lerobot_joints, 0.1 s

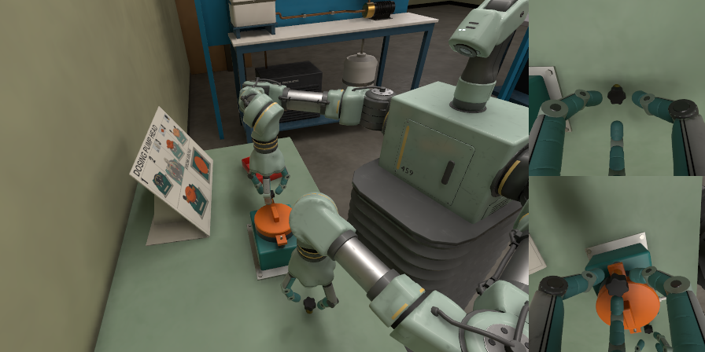R joints 93 51 -77 123 -126 128 91, 405 -233 144, 0 0 -100, -45 89 0, 37, tips 0 -27 146, 23 13 146, -23 14 146. L joints 84 19 -80 104 -136 122 143, 457 37 72, 0 0 -100, -20 98 0, 44, tips 0 30 147, 26 -15 147, -26 -15 147. Torso joints 297. Base. Camera 679 316 669, -35 -72 -60, -88 48 -7
{"right_j1.pos": 93.0, "right_j2.pos": 50.9, "right_j3.pos": -77.1, "right_j4.pos": 122.9, "right_j5.pos": -125.8, "right_j6.pos": 127.6, "right_j7.pos": 90.9, "right_grip.pos": 26, "right_thumb_x.pos": 0.0, "right_thumb_y.pos": -26.5, "right_thumb_z.pos": 146.3, "right_index_x.pos": 23.3, "right_index_y.pos": 13.2, "right_index_z.pos": 146.2, "right_middle_x.pos": -23.1, "right_middle_y.pos": 13.5, "right_middle_z.pos": 146.5, "left_j1.pos": 84.2, "left_j2.pos": 19.1, "left_j3.pos": -80.4, "left_j4.pos": 103.9, "left_j5.pos": -136.0, "left_j6.pos": 122.4, "left_j7.pos": 143.0, "left_grip.pos": 31, "left_thumb_x.pos": 0.0, "left_thumb_y.pos": 30.3, "left_thumb_z.pos": 146.8, "left_index_x.pos": 25.7, "left_index_y.pos": -14.6, "left_index_z.pos": 146.6, "left_middle_x.pos": -26.2, "left_middle_y.pos": -15.0, "left_middle_z.pos": 146.9, "t1.pos": 296.6, "forward.pos": 0.0, "left.pos": 0.0, "turn_left.pos": 0.0}

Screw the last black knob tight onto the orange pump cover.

{"right_j1.pos": 97.6, "right_j2.pos": 51.4, "right_j3.pos": -83.0, "right_j4.pos": 122.8, "right_j5.pos": -121.2, "right_j6.pos": 121.7, "right_j7.pos": 53.3, "right_grip.pos": 26, "right_thumb_x.pos": 0.0, "right_thumb_y.pos": -26.6, "right_thumb_z.pos": 146.3, "right_index_x.pos": 23.5, "right_index_y.pos": 13.2, "right_index_z.pos": 146.2, "right_middle_x.pos": -23.6, "right_middle_y.pos": 13.0, "right_middle_z.pos": 146.4, "left_j1.pos": 84.3, "left_j2.pos": 19.1, "left_j3.pos": -80.4, "left_j4.pos": 103.9, "left_j5.pos": -136.0, "left_j6.pos": 122.4, "left_j7.pos": 143.0, "left_grip.pos": 31, "left_thumb_x.pos": 0.0, "left_thumb_y.pos": 30.5, "left_thumb_z.pos": 147.2, "left_index_x.pos": 26.1, "left_index_y.pos": -14.7, "left_index_z.pos": 146.7, "left_middle_x.pos": -26.4, "left_middle_y.pos": -14.6, "left_middle_z.pos": 147.1, "t1.pos": 296.6, "forward.pos": 0.0, "left.pos": 0.2, "turn_left.pos": 0.0}
